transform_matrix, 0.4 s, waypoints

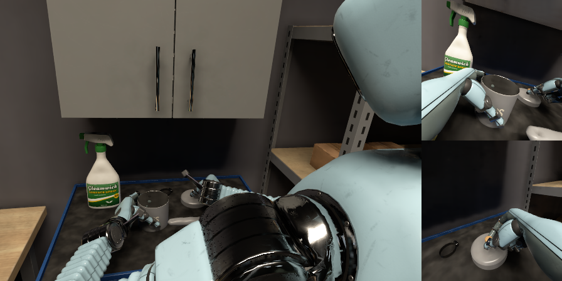R 668 96 40, 44 50 -75, 75 -66 0, 0, tips 19 72 127, 17 103 127, 6 62 80, -10 65 58, -22 63 51. L 563 266 43, 23 -78 -58, -97 -24 -7, 91, tips 16 -35 130, 25 -143 128, 7 -143 127, -11 -138 123, -28 -141 106. Camera -158 296 580, 89 -26 -36, -25 -97 8
right matrix: 0.497 0.749 0.438 0.668 0.559 -0.662 0.499 0.096 0.664 -0.003 -0.748 0.040; gripper: 0.000; thumb: 0.019 0.072 0.127; index: 0.017 0.103 0.127; middle: 0.006 0.062 0.080; ring: -0.010 0.065 0.058; little: -0.022 0.063 0.051
left matrix: 0.084 -0.969 0.234 0.563 -0.583 -0.238 -0.777 0.266 0.808 -0.071 -0.585 0.043; gripper: 0.091; thumb: 0.016 -0.035 0.130; index: 0.025 -0.143 0.128; middle: 0.007 -0.143 0.127; ring: -0.011 -0.138 0.123; little: -0.028 -0.141 0.106

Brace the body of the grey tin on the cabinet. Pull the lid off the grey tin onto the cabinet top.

right matrix: 0.498 0.749 0.437 0.668 0.562 -0.663 0.495 0.097 0.661 -0.001 -0.751 0.042; thumb: 0.019 0.068 0.128; index: 0.017 0.108 0.127; middle: 0.006 0.062 0.079; little: -0.022 0.063 0.052
left matrix: 0.084 -0.969 0.234 0.564 -0.583 -0.238 -0.777 0.268 0.808 -0.071 -0.585 0.042; gripper: 0.099; thumb: 0.016 -0.030 0.127; index: 0.025 -0.148 0.127; middle: 0.006 -0.148 0.127; ring: -0.011 -0.142 0.123; little: -0.028 -0.145 0.106
